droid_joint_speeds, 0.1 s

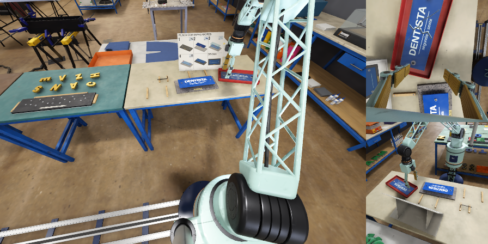R joints 19 53 70 1 57 -99, 941 -307 964, -1 2 -100, -98 18 1, 120. Torso joints 146. Base. Camera 52 199 1565, 57 -9 -82, -15 -99 0

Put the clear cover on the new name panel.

[0.19, 0.15, -0.37, -0.04, 0.21, 0.05, 0.32, 0.000, 0.000, 0.000, 0.00]
